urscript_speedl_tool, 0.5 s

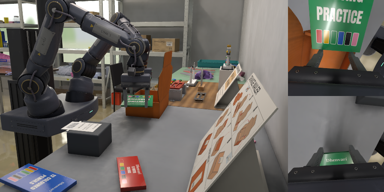R -30 263 941, 0 100 1, -100 0 5, 70. L -18 265 1143, 0 100 -2, -100 0 5, 70. Base. Camera 1195, 0 24 97, 100 -1 0

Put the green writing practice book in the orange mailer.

speedl(in_tool([-0.192, -0.022, 0.004, 0.02, 0.00, 0.21]), a=5) # right
rq_move(93) # right
speedl(in_tool([-0.190, -0.063, -0.005, 0.00, -0.01, 0.21]), a=5) # left
rq_move(92) # left
set_base([0.000, 0.000, 0.000])
